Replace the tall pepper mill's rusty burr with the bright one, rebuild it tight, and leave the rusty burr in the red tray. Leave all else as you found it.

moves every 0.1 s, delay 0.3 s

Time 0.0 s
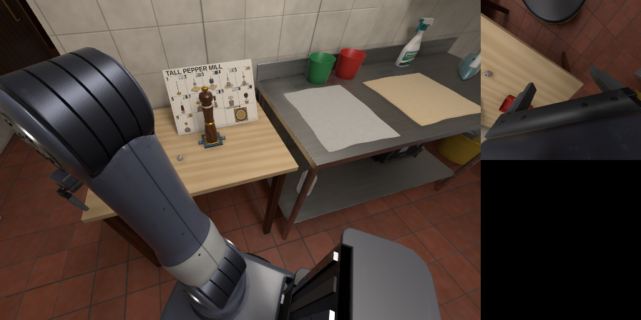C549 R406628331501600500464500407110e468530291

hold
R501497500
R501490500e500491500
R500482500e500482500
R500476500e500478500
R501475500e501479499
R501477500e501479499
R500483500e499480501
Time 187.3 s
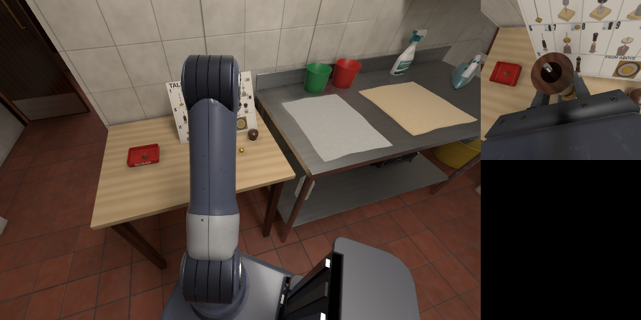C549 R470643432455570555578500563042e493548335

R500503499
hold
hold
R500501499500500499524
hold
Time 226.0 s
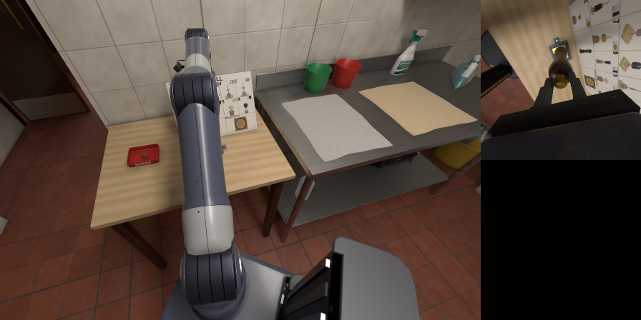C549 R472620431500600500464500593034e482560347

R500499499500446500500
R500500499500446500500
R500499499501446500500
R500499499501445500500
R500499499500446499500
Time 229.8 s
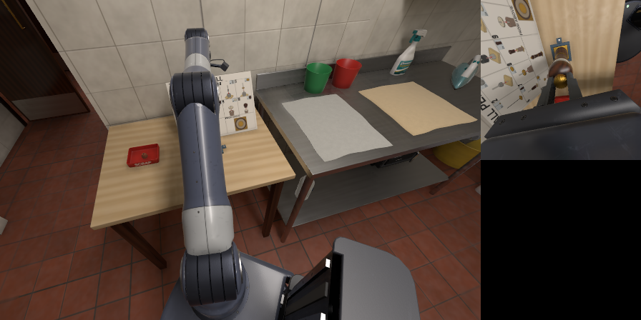C549 R472620431500600500528500404025e482560346

R499500499500555501500
R499500499500554501500
R500500499500554501500
R500500499500554501500
R500500500500555501500
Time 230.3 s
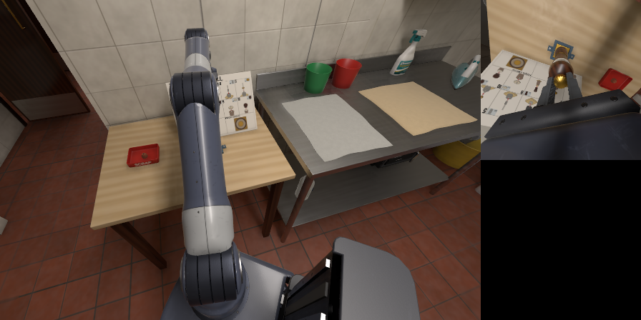C549 R472620430501600500432501427025e482560346

R500500500500555501500
R500500499500554501500
R500500499500555501500
R500500499500555501500
R500500499501555501500
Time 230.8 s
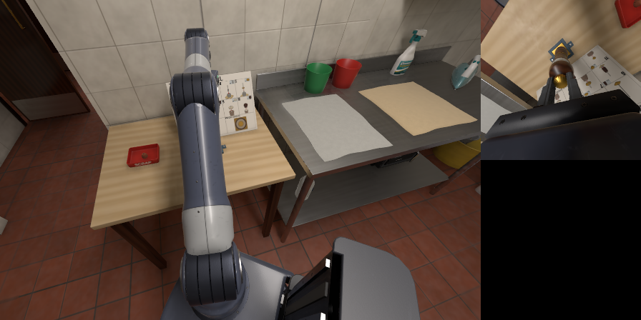C549 R472620430501600500402501522025e482560347

R500500499501554501500
R500500499500555501500
R500500499500555500500
R500500499500555500500
R501500499500554500500
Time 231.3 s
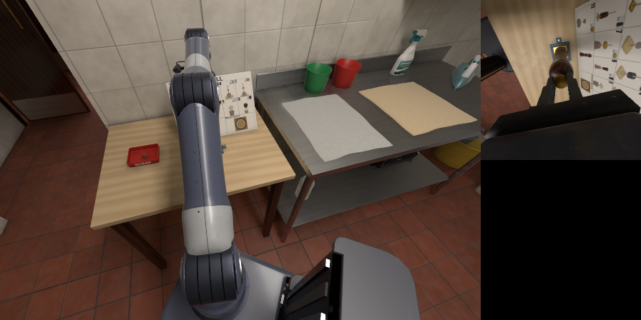C549 R472620430500600500469500595025e482560347

R501500499500554500500
R500500499500554500500
R500500499500551500500
R500500498500532500500
hold
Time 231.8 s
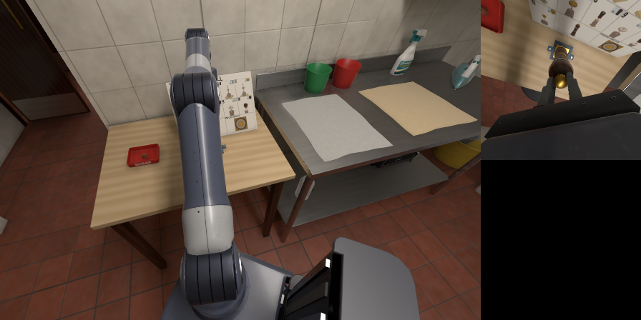C549 R472620431500600499567500574025e482561347

hold
R500500499500500500500
R500500499500500500510
R500500499500500500509
hold
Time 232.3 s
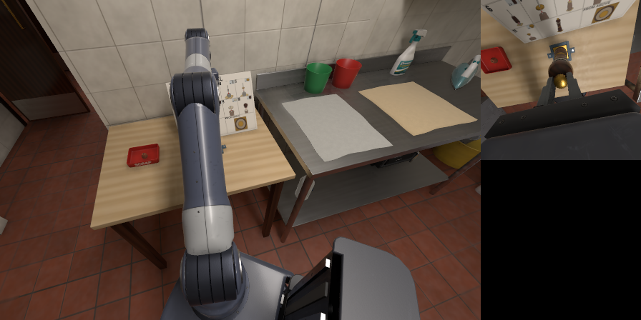C549 R472620430500600500594500534025e482560347

hold
R500499499500496500500
R500499499500477500500
R500499499501456500500
R500499499501447500500
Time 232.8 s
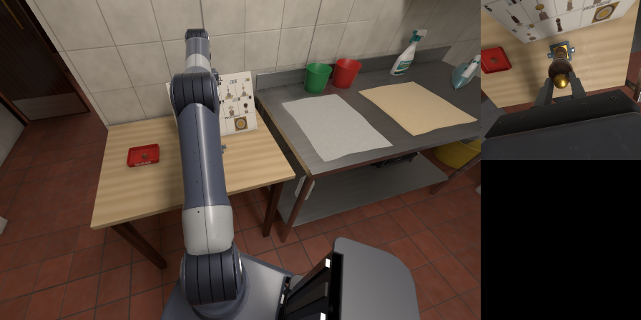C549 R472620430500600500594500534034e482560347

R500499499500445500500
R500499499500446500500
R500499499500446500500
R501499499500445499500
R501499499500446499500
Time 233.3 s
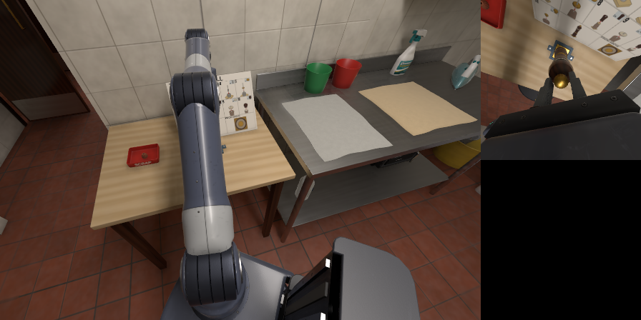C549 R472620430500600500544500590034e482560347

R500499499500446500500
R500499499500445500500
R500499499500446500500
R500499499500446500500
R500500499500446500500
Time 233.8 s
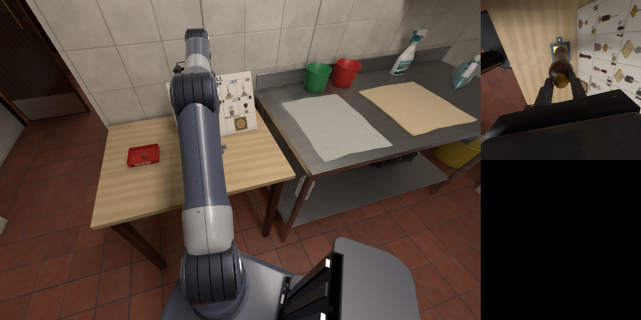C549 R472620430500600500445500584034e482560347

R500500499500446500500
R500499498500445500500
R500499498501446500500
R500499499501446500500
R500499499500445499500
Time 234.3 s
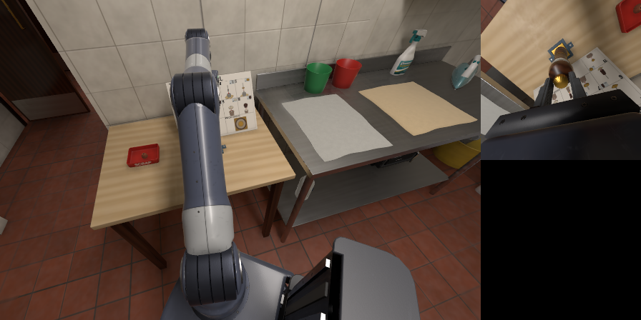C549 R472620431500600500400500495034e482560347

R500499499500445499500
R500499499500445500500
R500499499500445500500
R500499499501446500500
R500499499501446500500
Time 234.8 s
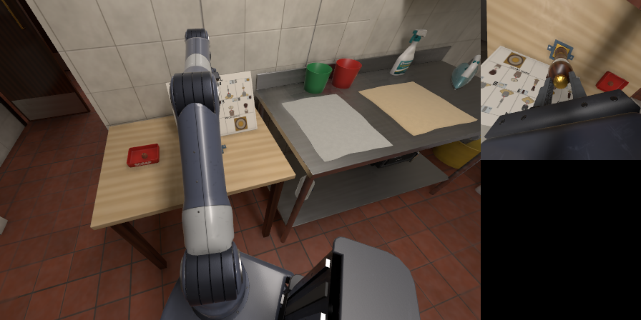C549 R472620430500600500454500411034e482560347

R500499499500446499500
R500500499500446499500
R500499499500446500500
R500499499500445500500
R500499499501450500500
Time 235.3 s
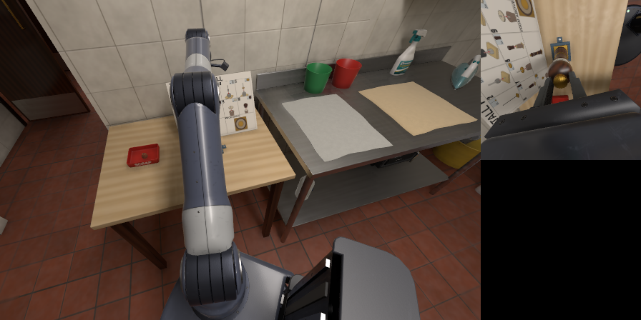C549 R472620430500600500554500416034e482560347

R500500499501469500500
hold
R500499499
R500499499500500500466
hold
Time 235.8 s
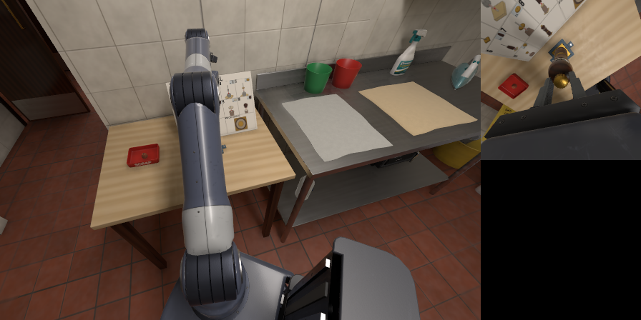C549 R472620430500600500599500488034e482560346

hold
hold
hold
hold
R500499499500523500500
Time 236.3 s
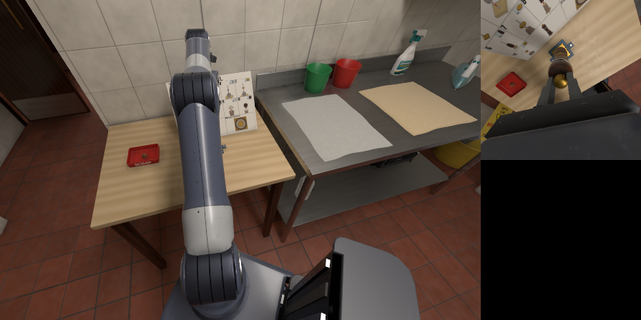C549 R472620430500600500599500490025e482560347

R500499499500546500500
R500499499500554500500
R500499499500555501500
R500499499500554501500
R500499499500554501500
R500499499500555501500
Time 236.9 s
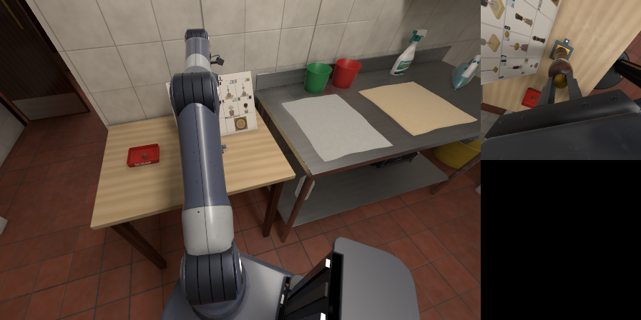C549 R472620430500600500579500439025e482560347

R500499499500555501500
R500499499500555500500
R500499499500555500500
R500499499500554500500
R500499499500554501500
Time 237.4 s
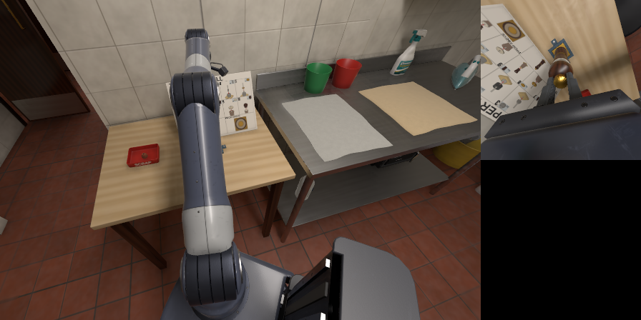C549 R472620430500600500487500401025e482560347

R500499499500555501500
R500499499500555501500
R500499499500554501500
R500499499500555501500
R500499499500555501500
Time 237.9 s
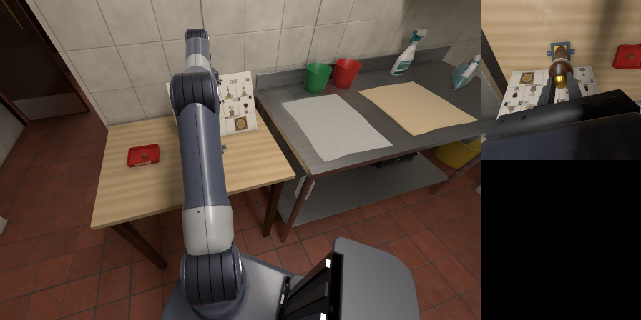C549 R472620431500600500408500461025e482560347

R500499499500554501500
R500499499500555501500
R500499499500555501500
R500499499501554501500
R500499499501554500500
